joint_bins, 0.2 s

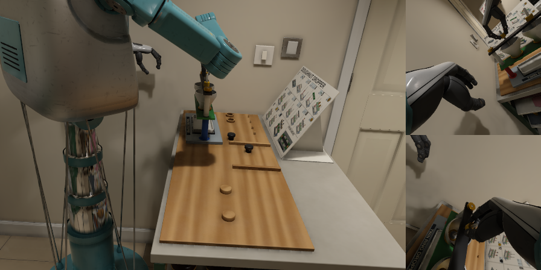R joints 54 26 -57 99 41 -74 27, 507 -71 240, 0 0 -100, 86 50 -1, 13, tips 15 33 124, 21 61 125, 4 62 125. L joints 4 43 -25 126 20 -44 23, 438 181 213, 38 -18 -91, -82 39 -42, 39, tips 15 -20 125, 21 -73 126, 4 -74 125. Torso joints 489. Base. Camera -442 -932 532, 68 61 -41, 69 -72 7

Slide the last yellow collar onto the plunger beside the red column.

129 129 124 127 128 131 130 0 128 128 128 128 128 128 128 128 128 128 128 128 128 128 127 128 104 128 128 128 128 128 128 128 128 128 127 128 128 128
